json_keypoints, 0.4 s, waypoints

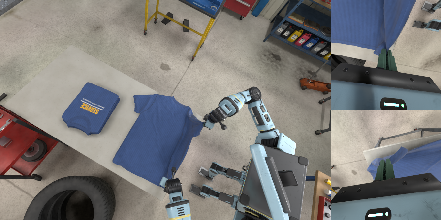R 479 -196 1014, 1 -1 -100, 0 100 -1, 3. L 522 257 903, 1 -1 -100, -100 -2 -1, 3. Base. Camera 705 311 2043, 5 -40 -91, -87 -47 15
{"right": {"points": [477.7, -194.9, 1134.3, 479.1, -207.3, 1014.4, 479.1, -184.4, 1014.2]}, "left": {"points": [521.1, 258.2, 1023.2, 510.7, 256.6, 903.1, 533.9, 257.0, 903.4]}, "base": [0.0, 0.0, 0.000]}

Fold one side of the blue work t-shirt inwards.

{"right": {"points": [524.1, -197.8, 1125.1, 536.8, -208.3, 1005.8, 536.8, -188.1, 1005.7]}, "left": {"points": [540.5, 258.6, 1019.5, 531.2, 257.1, 899.4, 552.3, 257.5, 899.7]}, "base": [-0.3, 0.0, 0.000]}
